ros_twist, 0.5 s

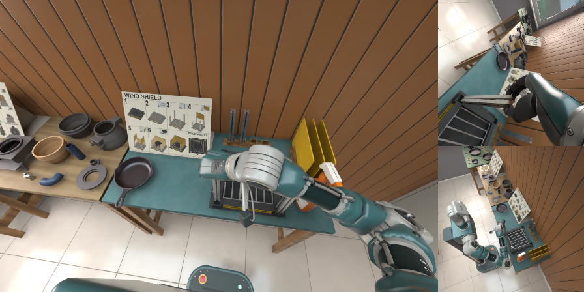R 384 63 1081, 44 1 -90, -2 100 0, 18, tips 15 30 124, 23 63 125, 6 63 125, -10 42 56, -22 42 51. Base. Camera 126 10 1560, 60 10 -79, 17 -99 0

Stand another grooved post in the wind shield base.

twist: {linear: {x: -0.001, y: 0.000, z: -0.012}, angular: {x: 0.00, y: 0.00, z: 0.00}}
gripper: {position: 0.003}
thumb: {thumb_x: 0.000, thumb_y: 0.000, thumb_z: 0.000}
index: {index_x: 0.000, index_y: 0.000, index_z: 0.000}
middle: {middle_x: 0.000, middle_y: 0.000, middle_z: 0.000}
ring: {ring_x: 0.000, ring_y: 0.000, ring_z: 0.000}
little: {little_x: 0.000, little_y: 0.000, little_z: 0.000}
cmd_vel: {linear: {x: 0.000, y: 0.000}, angular: {z: 0.000}}
